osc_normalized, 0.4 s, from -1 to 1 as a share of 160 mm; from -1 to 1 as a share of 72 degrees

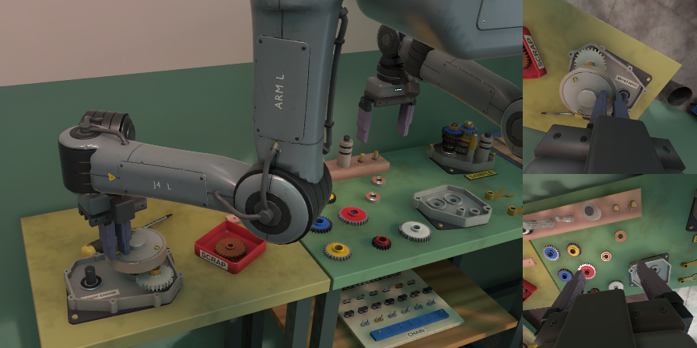R 429 -221 156, 0 0 -100, 0 -100 0, 94. L 305 385 90, 0 0 -100, -25 97 0, 14. Base. Camera -480 511 682, 78 -38 -50, -41 -91 5

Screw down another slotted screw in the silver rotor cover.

[0.000, 0.000, 0.000, 0.000, 0.000, 0.000, -1.00, -0.004, -0.001, 0.077, -0.001, 0.000, 0.511, 0.69, 0.000, 0.000, 0.000]
